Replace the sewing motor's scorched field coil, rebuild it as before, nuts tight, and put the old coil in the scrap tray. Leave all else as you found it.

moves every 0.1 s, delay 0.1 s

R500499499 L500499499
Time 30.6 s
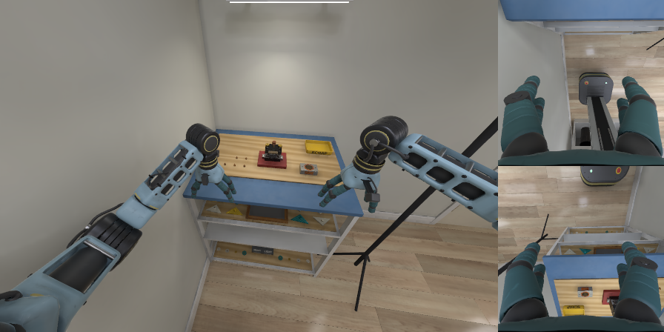C542 R572609331500600500401500514112t519434631i519566631m481566631r481434631e613564267 L471624351500600500599500485112t519566631i519434631m481434631r481566631e427597294

B502498500
B508493500
R500500499 L500500499 B517486501
B526479501
B533472501
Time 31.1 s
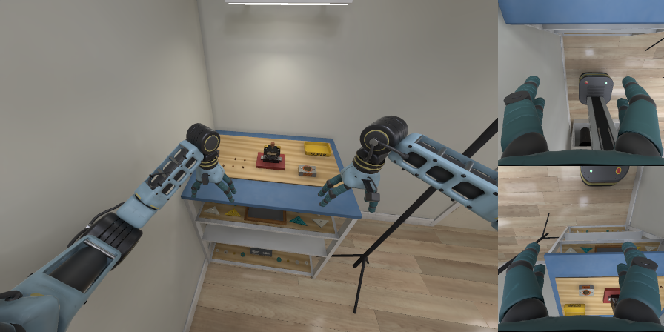C541 R572608332500600500401500515112t519434631i519566631m481566631r481434631e614564268 L472624352500600500599500485112t519566631i519434631m481434631r481566631e428597295

B540467501
B545462502
B550459502
B552456502
B554455502
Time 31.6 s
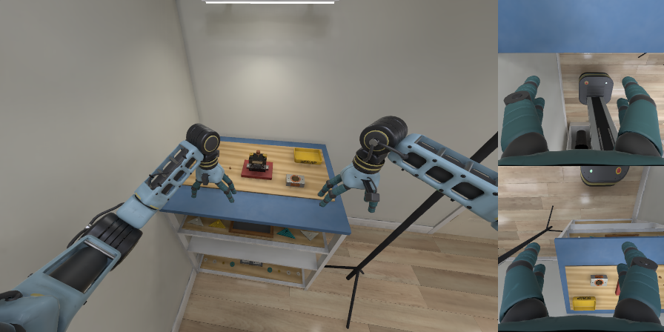C542 R572609331500600500401500514112t519434631i519566631m481566631r481434631e611564265 L471624351500600500599500485112t519566631i519434631m481434631r481566631e425597292

B554455503
B553456502
B550459502
B545462502
B540467502
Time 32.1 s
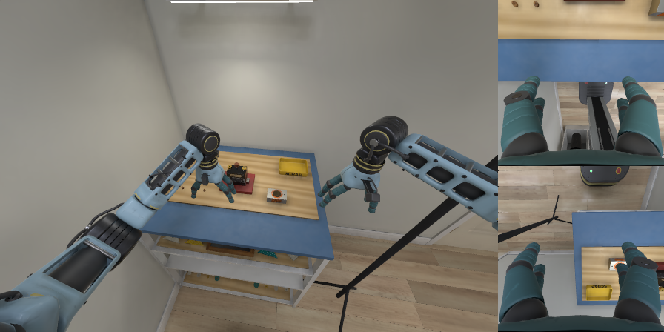C542 R571609331500600500401500514112t519434631i519566631m481566631r481434631e610564264 L471624350500600500599500485112t519566631i519434631m481434631r481566631e424597291

B533472501
B526479501
B517486501
B509493500
hold
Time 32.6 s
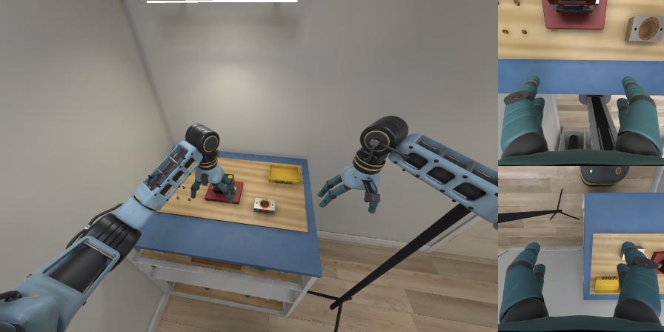C542 R571609330500600500401500514112t519434631i519566631m481566631r481434631e612564266 L471624350500600500599500485112t519566631i519434631m481434631r481566631e425597292

hold
hold
hold
hold
hold
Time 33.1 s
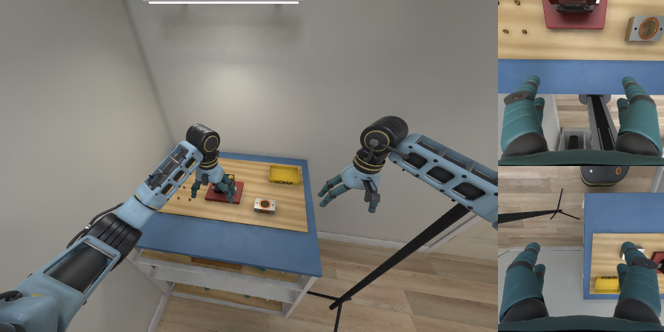C542 R572609331500600500401500515112t519434631i519566631m481566631r481434631e614564268 L471624351500600500599500486112t519566631i519434631m481434631r481566631e428597294

hold
hold
hold
L500500499
L505501499502502499500
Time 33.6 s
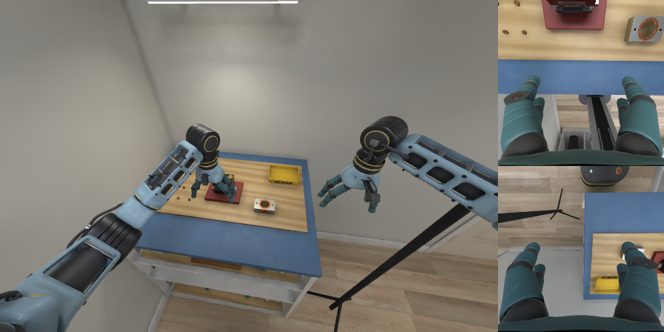C542 R572609331500600500401500514112t519434631i519566631m481566631r481434631e614564267 L471624351500600500599500485112t519566631i519434631m481434631r481566631e427597294

L513502499506506497500
L522502498511510495500
L532501496515515493500e503513490
L543499493520519490500e505518486
L554494494526523487500e505521483
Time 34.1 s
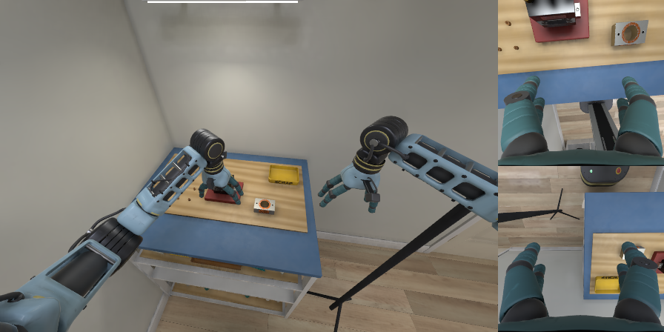C542 R572609331500600500401500514112t519434631i519566631m481566631r481434631e613564267 L479625351506599512596497473112t519566631i519434631m481434631r481566631e428599292

L555490505531520485500
L548486525535514486500
L539483544539508487500e500505494
L534478554542507488500e498501498
L532470554546509489500e497500499
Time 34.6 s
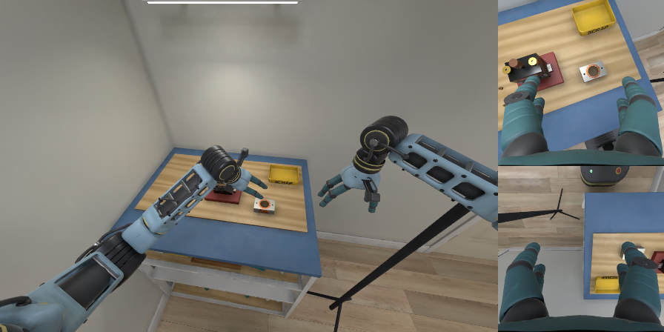C542 R572609331500600500401500514112t519434631i519566631m481566631r481434631e613564268 L500620360529582550587499451112t519566631i519434631m481434631r481566631e429605288

L534462547549513489500e496500499
L538455534552517491500e496500498
L543451519555523495500e496499500
L546448506560530504500e496494505
L547447494569536518500e496486512
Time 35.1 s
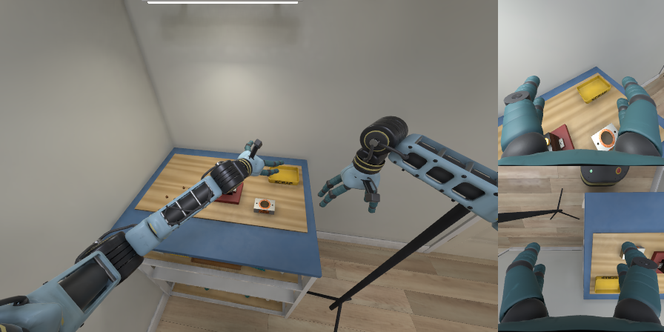C542 R572609331500600500401500514112t519434631i519566631m481566631r481434631e613564267 L516603377551529581576528442112t519566631i519434631m481434631r481566631e428605287

L546446485583539537500e495474521
L540451477597537553500e494463528
L532462472606534560500e494455531
L524475466609535558500e496447532
L523485459599542551500
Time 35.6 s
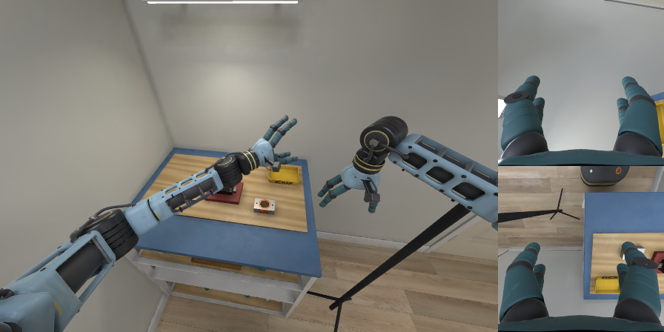C542 R572609331500600500401500514112t519434631i519566631m481566631r481434631e613564267 L535582369588487547510599508112t519566631i519434631m481434631r481566631e426595295

L518494456581547547500
L507502461563548547500
L487508474550544550500
L466508490542538552500
L447502504536531552500e522426508
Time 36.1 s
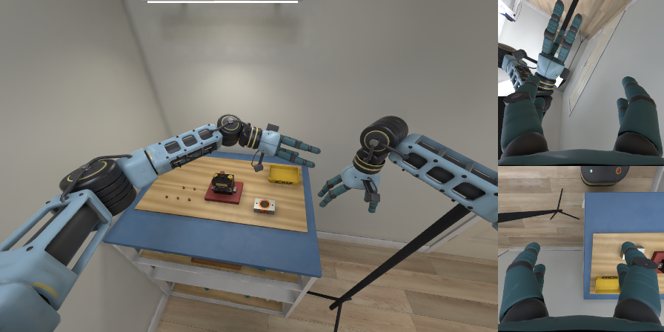C542 R572609331500600500401500514112t519434631i519566631m481566631r481434631e613564267 L539583352593534488498539592112t519566631i519434631m481434631r481566631e430569307

L434492513530525550500
L428481518524518548500
L427472519519512544500
L431466517515507539500
L439464514511504532500
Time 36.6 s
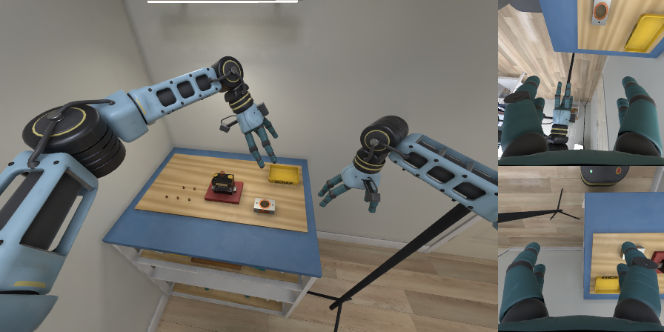C542 R572609331500600500401500514112t519434631i519566631m481566631r481434631e613564267 L513580358546588488514506599112t519566631i519434631m481434631r481566631e436543307

L449466510508501526500
L462472506506500519500
L475481503504499512500
L487489500502500507500
L494495499501500503500
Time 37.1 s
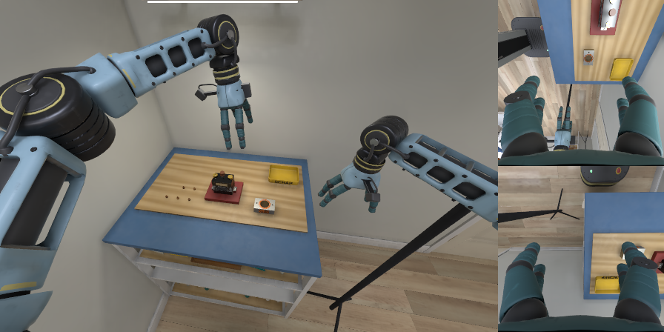C542 R572609331500600500401500514112t519434631i519566631m481566631r481434631e613564267 L495569362517598497515500599112t519566631i519434631m481434631r481566631e438532304

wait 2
L499499499
hold
R498497500500497500500
R495493503501492500500
R492487506501486501500
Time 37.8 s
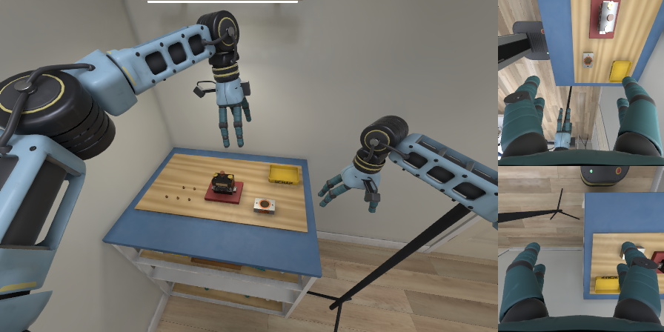C542 R572608331500600500401500514112t519434631i519566631m481566631r481434631e613564267 L494568362515599497515500599112t519566631i519434631m481434631r481566631e439531304

R489482508502481501500
R488479509502478502500
R487478510502477502500
R487478511503476502500
R487478511503476501500
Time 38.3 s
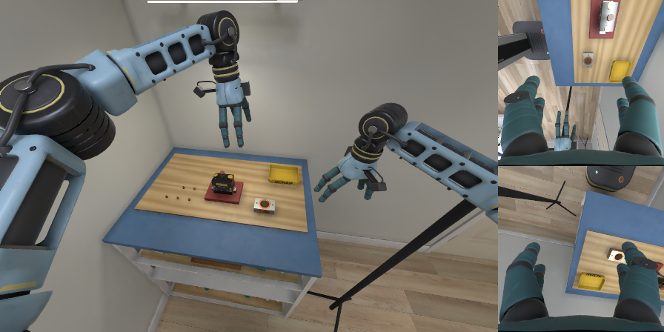C542 R568602335498600502401498488112t519434631i519566631m481566631r481434631e611561271 L494568362515599497515500599112t519566631i519434631m481434631r481566631e439531304

R487478511503476501500
R487478510502476501500
R487478510502476502500
R487478510502476502500
R487478511503477502500
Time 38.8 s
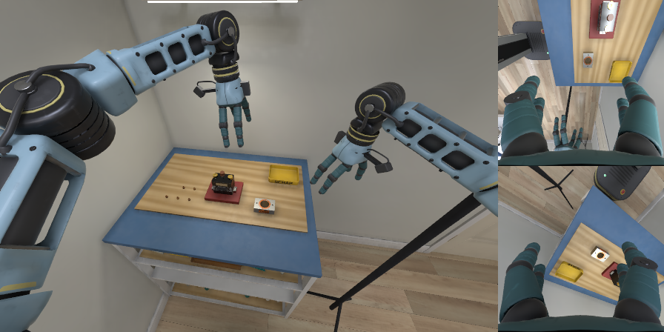C542 R562593340495600503411497455112t519434631i519566631m481566631r481434631e606558275 L494568362515599497515500599112t519566631i519434631m481434631r481566631e439531304

R487477511503476502500
R487477511503476502500
R487478510503476501500
R487478510503477501500
R487478510503477501500
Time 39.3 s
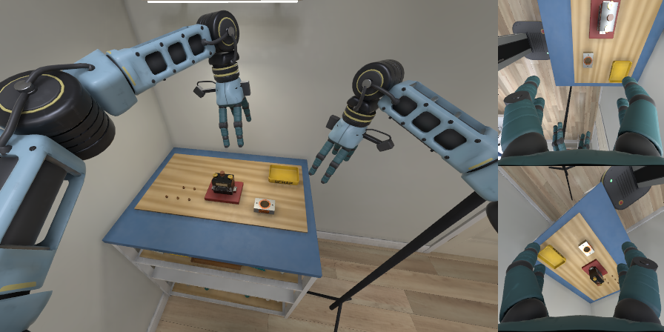C542 R557584345490599504431496427112t519434631i519566631m481566631r481434631e600554280 L494568362515599497515500599112t519566631i519434631m481434631r481566631e439531304

R487478511502476502500
R487478511502476502500
R487478510503476502500
R487478510503476502500
R488479509503478501500
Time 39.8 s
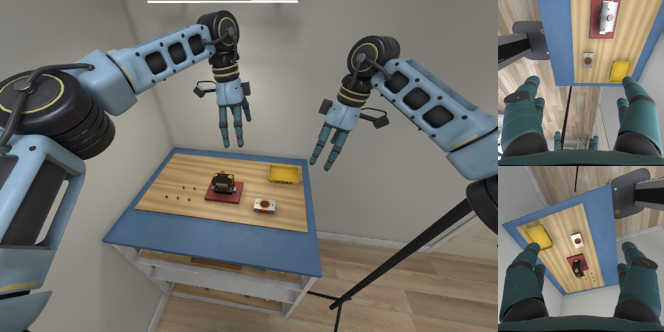C542 R552575350487599503460497408112t519434631i519566631m481566631r481434631e592548284 L494568362515599497515500599112t519566631i519434631m481434631r481566631e439531304

R490482508502481501500
R493487505502486501500
R496492502
R498496500
hold
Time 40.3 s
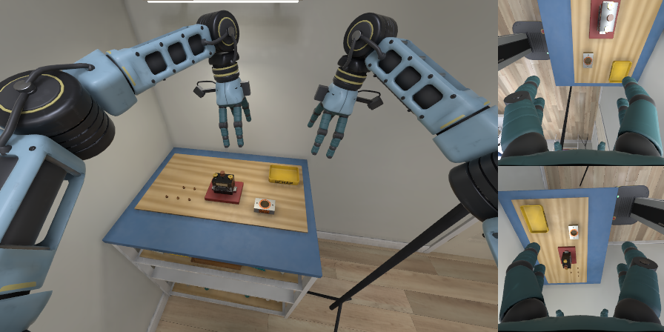C542 R549568353484599502484499401112t519434631i519566631m481566631r481434631e585544286 L494568362515599497515500599112t519566631i519434631m481434631r481566631e439531304

hold
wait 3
R500500497
hold
hold
hold
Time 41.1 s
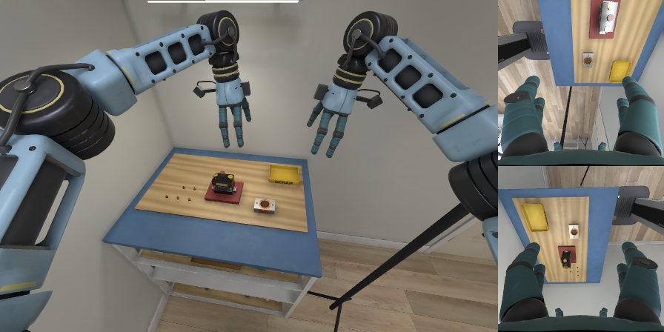C542 R548568353484599502485500401112t519434631i519566631m481566631r481434631e585544286 L494568362515599497515500599112t519566631i519434631m481434631r481566631e439531304

hold
B505506502
B515516506
B526528510
B534537513
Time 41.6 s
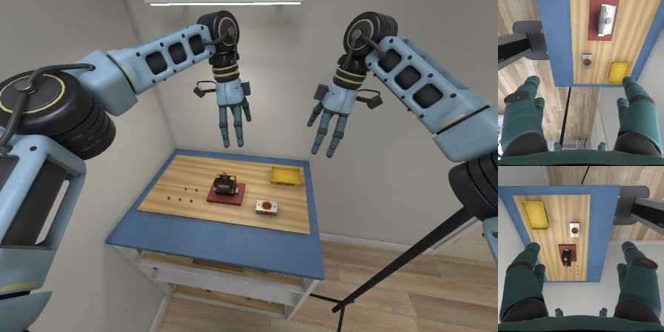C541 R548568354483599503485500401112t519434631i519566631m481566631r481434631e584544287 L494567363515599498515500599112t519566631i519434631m481434631r481566631e438531305

B540543515
B542546516
B541544515
B536539513
R503497492 B528531511
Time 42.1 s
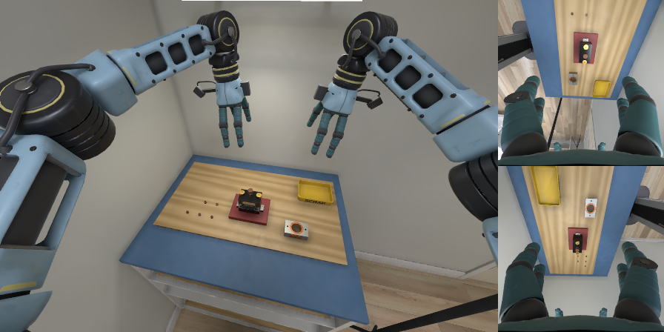C542 R549568353485599502485499401112t519434631i519566631m481566631r481434631e588544282 L494569361516599497515501599112t519566631i519434631m481434631r481566631e443531300

B518521508
B508509503
hold
hold
hold
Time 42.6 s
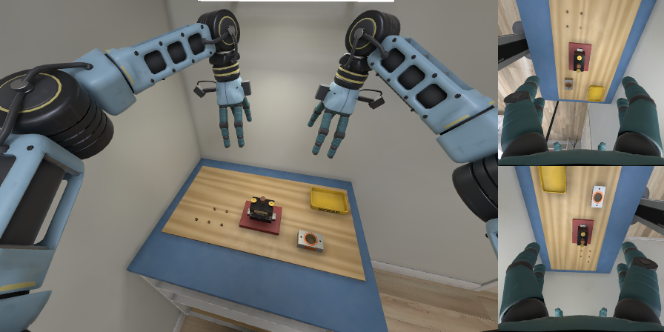C542 R549568352484599502485500401112t519434631i519566631m481566631r481434631e587544285 L495568361516599497515500599112t519566631i519434631m481434631r481566631e440530303

hold
hold
hold
hold
hold
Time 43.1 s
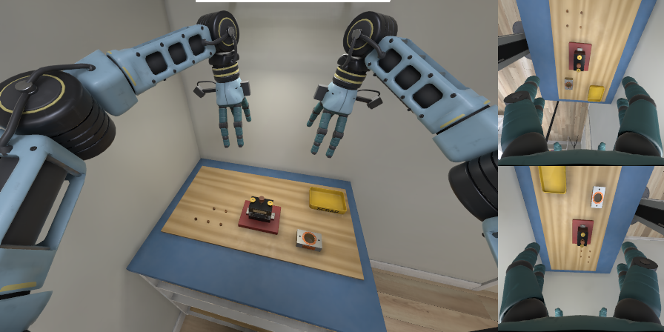C542 R548568353484599502485500401112t519434631i519566631m481566631r481434631e585544286 L494568362516599497515500599112t519566631i519434631m481434631r481566631e440531303

hold
hold
hold
hold
hold
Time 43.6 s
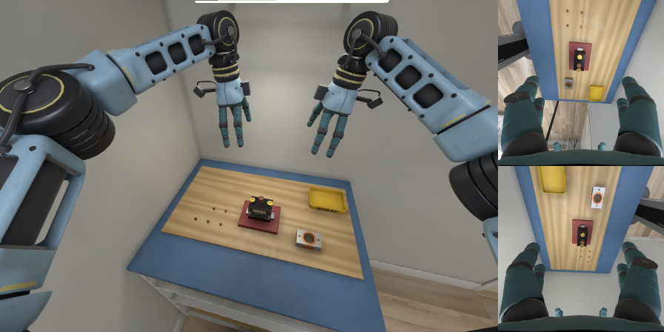C542 R548568353484599502485500401112t519434631i519566631m481566631r481434631e585544287 L494568362515599497515500599112t519566631i519434631m481434631r481566631e439531304

R500503498e498503501 L500503498e503505501
R500508497e498509501 L500508497e503510501
R500516498e497517501 L500516498e503518501
R500524498e498523501 L499524498e502524501
R500531499e499528501 L499530499e501529501
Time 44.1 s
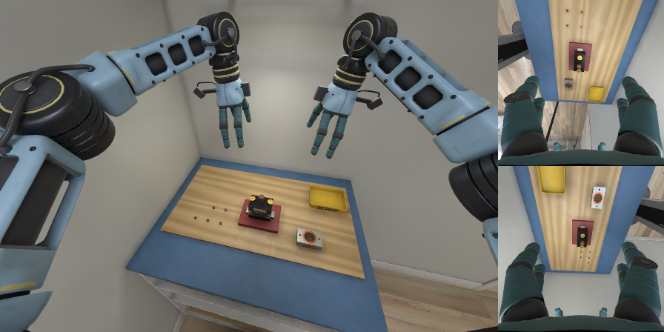C542 R548569353484599502485500401112t519434631i519566631m481566631r481434631e585543287 L494569362515599497515500599112t519566631i519434631m481434631r481566631e439530304

R500532499e500529500 L499532499e501530501
R500528498e498528501 L500528498e503529501
R500526498e498527501 L500527498e503528501
R500525497e498526501 L500525497e503527501
R500524498e497525501 L500524498e503526501
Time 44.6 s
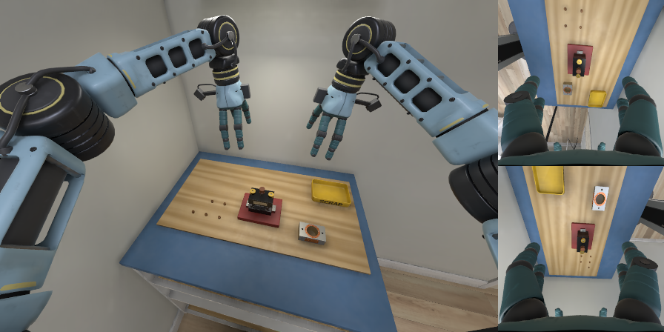C542 R548570353484599502485500401112t519434631i519566631m481566631r481434631e586544286 L494570362515599497515500599112t519566631i519434631m481434631r481566631e438530304

R500523498e497524501 L499523498e503525500
R500524499e497524501 L499524498e504526500
R500527498e497527501 L499527498e503529500
R500528498e497529501 L500528498e504531501
R500528498e497529501 L500528498e504531501
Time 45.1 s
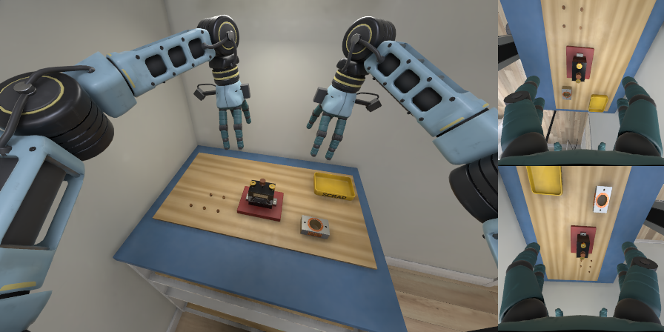C542 R548570353484599502485500401112t519434631i519566631m481566631r481434631e586543286 L494570362515599497515500599112t519566631i519434631m481434631r481566631e438530304

R500528498e497529501 L500528498e504531501
R500528498e497529501 L500528498e503530501
R499525498e497527501 L500526498e504529501
R499520498e495523501 L499520499e505525500
R499512499e495515501 L499512499e505518500
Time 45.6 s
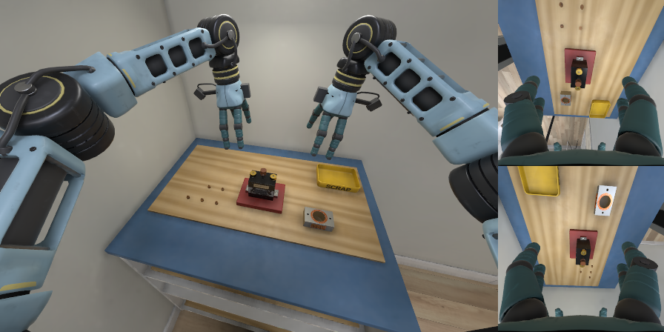C542 R548569353484599502485500401112t519434631i519566631m481566631r481434631e585543286 L494569362515599497515500599112t519566631i519434631m481434631r481566631e439530304

hold
L500501498
R500501498
hold
hold
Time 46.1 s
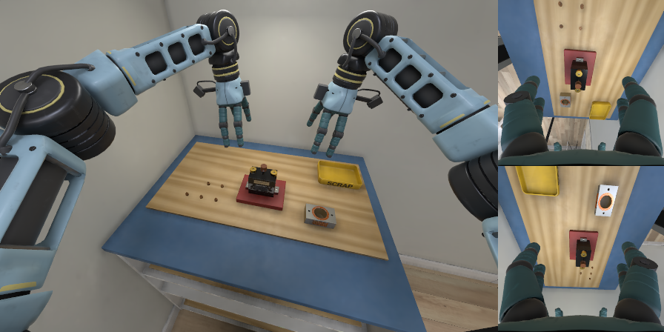C542 R548568353484599502485500401112t519434631i519566631m481566631r481434631e585544287 L494568362515599497515500599112t519566631i519434631m481434631r481566631e439531304

hold
R495506498t500507500i500493500m500493500r500507500 L500507498t500493500i500507500m500507500r500493500
R488514498500501500500t500512500i500488500m500488500r500512500 L500515498500501500500t500488500i500512500m500512500r500488500
R478526498500502500500t500512500 L499528497500502500500t500488500i500512500m500512500r500488500
R470536498500503500500t500511500i500489500m500489500r500511500 L500538497500503500500t500489500i500511500m500511500r500489500
R465542498500503500500t500511500i500489500m500489500r500511500 L502545497500503500500t500489500i500511500m500511500r500489500
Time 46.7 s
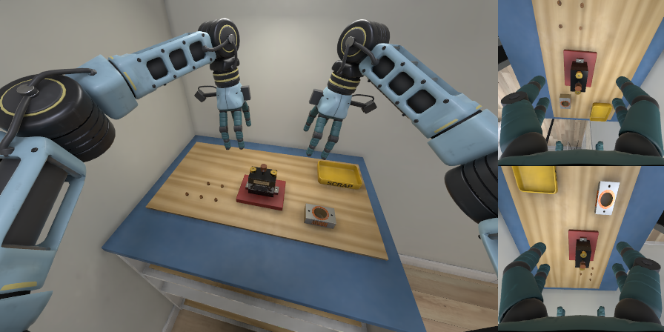C542 R545572353484599502484500401096t519445631i519556632m481556632r481444632e585546287 L494572362515599497516500599096t519556631i519443631m481443631r481557631e438532305

R463544498500504500500t500511500i500489500m500489500r500511500 L506546496500504500500t500489500i500511500m500511500r500489500
R467541499t500511500i500489500m500489500r500511500 L510542495t500489500i500511500m500511500r500489500
R471536500500503500500t500511500i500489500m500489500r500511500 L513536495501503500500t500489500i500511500m500511500r500489500
R477529501t500511500i500489500m500489500r500511500 L514527495t500489500i500511500m500511500r500489500
R482522501501502500500t500511500i500489500m500489500r500511500 L512520495500502500500t500489500i500511500m500511500r500489500
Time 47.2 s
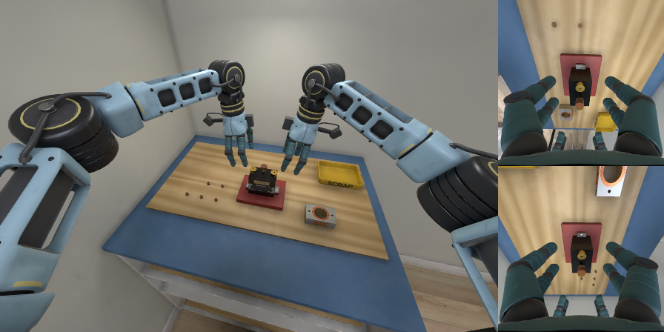C542 R531589353485599503479499402065t519460631i519542632m481542632r481458632e581554289 L497590361515599496521500598065t519540631i519458631m481458631r481542631e436539307

R489514501t500505500i500489500m500489500r500511500 L508511496t500495500i500511500m500511500r500489500
Rt500505499i500495499m500495499r500505499 Lt500495500i500505500m500505500r500495500
Rt500502499 Lt500499500i500501500m500501500r500499500
Rt500508498i500491498m500491498r500509498 Lt500491499i500510498m500510498r500490498
Rt500501500i500499500m500499500r500501500 Lt500499499i500502499m500502499r500498499
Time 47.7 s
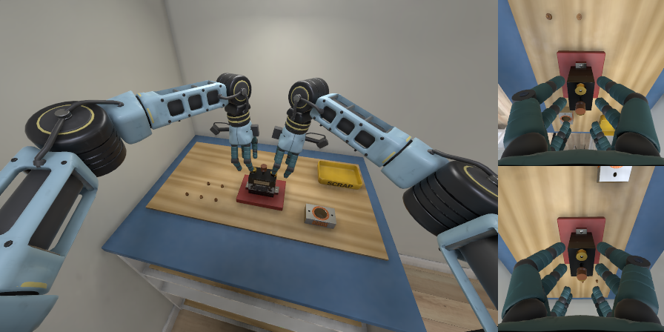C542 R526595354485599504477500403043t519471631i519530631m481530631r481470631e578556290 L500595360515599496522501597044t519529631i519469632m481469632r481531632e438542307

Rt500506499i500489498m500489498r500511498 L500500499t500492498i500512497m500512497r500488497
R501502498t500503501i500496501m500496501r500504501 L500503499t500496500i500504500m500504500r500496500
R500507498 L500507498t500496501
R500511498t500504500i500492499m500492499r500508499 L500511498501500499500t500498500i500504500m500504500r500496500
R500512498t500518494i500473489m500473489r500527489 L500512498t500487495i500520493m500520493r500480493
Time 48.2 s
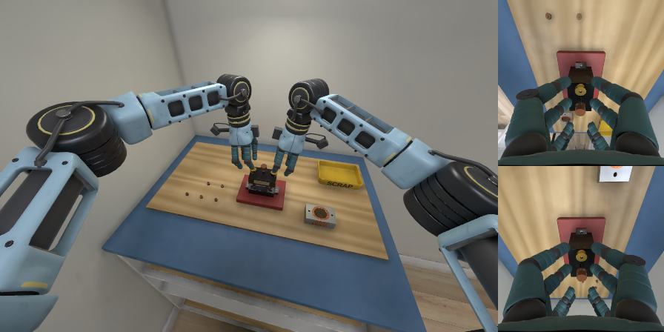C542 R527596354485599504477500403029t519477631i519522631m481522631r481478631e578557290 L500596360515599496522501597028t519522631i519478630m481478630r481522630e438542307

R500512498500500501500t500506498i500490497m500490497r500510497 L500512499t500495499i500507499m500507499r500493499
R500511498t500497501i500506502m500506502r500494502 L500511499t500502502i500496502m500496502r500504502
R500511498 L500511499t500508503i500489504m500489504r500511504
R500510499 L500510498
R500508499t500497501 L500508498
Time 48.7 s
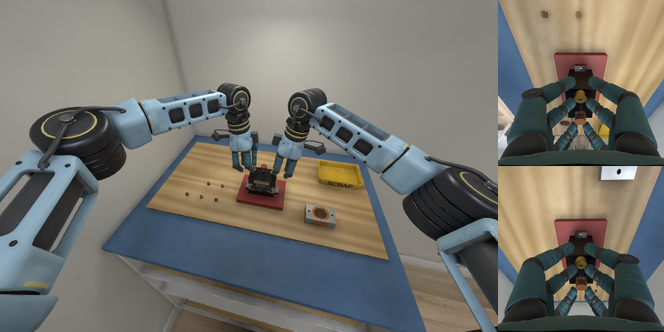C542 R526601354484599504477500403018t519481630i519516630m481516630r481484630e579560290 L500601360516599497522500597021t519519631i519482630m481482630r481518630e437544308

hold
L500502499
hold
hold
hold
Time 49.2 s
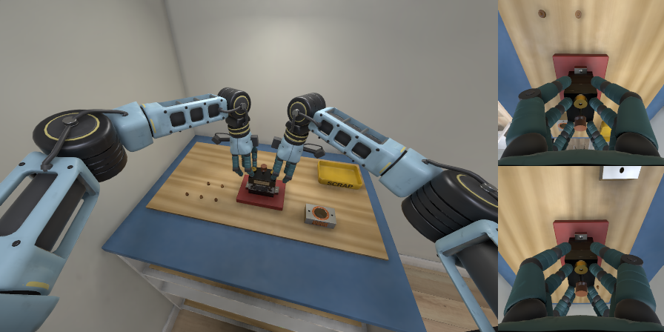C542 R526603354484599504477500403026t519478631i519521631m481521631r481479631e579561290 L500604360516599497522500597027t519522631i519479631m481479631r481521631e436545308

hold
hold
L500499497
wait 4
R500500499499499499500t500505500i500495500m500495500r500505500 L499499499500499500500t500495500i500505500m500505500r500495500
R500500499499497499500 L499499499500497501500
R500500499500494499500t500505500i500495500m500495500r500505500 L499499499500495501500t500495500i500505500m500505500r500495500
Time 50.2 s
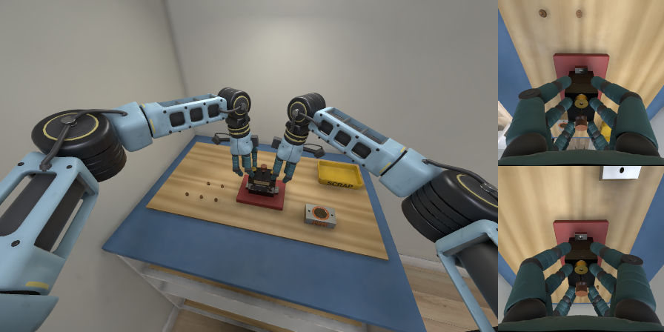C542 R526603354484599503478500403025t519479631i519521631m481521631r481479631e579561290 L500604359516599497522500598026t519521631i519479631m481479631r481521631e436545308

R500499500500491499500t500505500i500495500m500499500r500505500 L500499498500492501500t500495500i500505500m500505500r500499500
R500499502500482499500t500502499i500495498m500494498r500506498 L500499495500483501500t500498499i500504498m500505498r500495498
R500499504500473499500t500506497i500490495m500488495r500512495 L500499493500473501500t500494498i500510496m500512496r500488496e496492498
R499499505500463498500t500509496i500484493m500481492r500519492 L500499492500463502500t500491496i500516493m500518492r500481492e496489497
R499499506501458498500t500509496i500486493m500480491r500519491 L501499491499458502500t500491496i500515493m500519492r500481492e499488497
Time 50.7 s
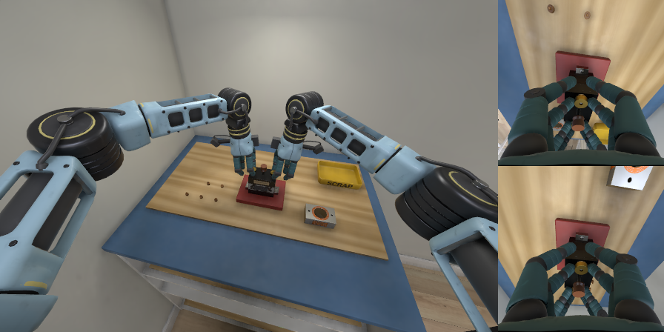C542 R526603355485599500496499400010t519486630i519512630m481517631r481484631e576560291 L500603359515599499505500600011t519514630i519487630m481483631r481517631e435544308

R497499506501455498500i500491496m500481492r500518492 L502498491499455502500i500510495
R497498505502455498500t500501499i500498499m500485494r500514494 L503498491499455502500t500499499i500502499m500514494r500485494
R496498504502458498500t500494502i500508503m500495498r500504498 L504498492499458502500t500506502i500492503m500504498r500496498
R497498503502464498500i500509504m500496499r500503499 L504499493499464501500i500491504m500503499r500497499
R497499501501476499500t500495502i500508503 L503499495499476501500t500505502i500492503
